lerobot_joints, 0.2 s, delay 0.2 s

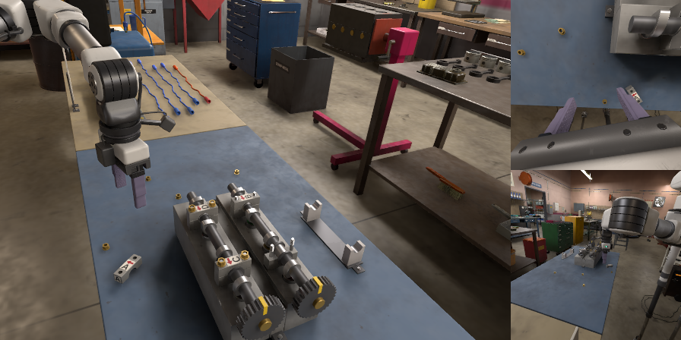R joints -41 100 94 133 86 81 86, 557 -149 105, 0 1 -100, 5 -100 -1, 74. Torso joints 629. Base. Camera 357 -744 530, 56 64 -52, 77 -63 6
{"j1.pos": -40.9, "j2.pos": 99.7, "j3.pos": 94.2, "j4.pos": 133.1, "j5.pos": 85.7, "j6.pos": 80.8, "j7.pos": 85.8, "grip.pos": 67, "t1.pos": 628.7, "forward.pos": 0.0, "left.pos": 0.0, "turn_left.pos": 0.0}

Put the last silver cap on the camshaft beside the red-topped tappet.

{"j1.pos": -31.8, "j2.pos": 97.5, "j3.pos": 97.5, "j4.pos": 133.2, "j5.pos": 89.7, "j6.pos": 79.8, "j7.pos": 108.0, "grip.pos": 67, "t1.pos": 628.7, "forward.pos": -0.1, "left.pos": -0.1, "turn_left.pos": 0.0}
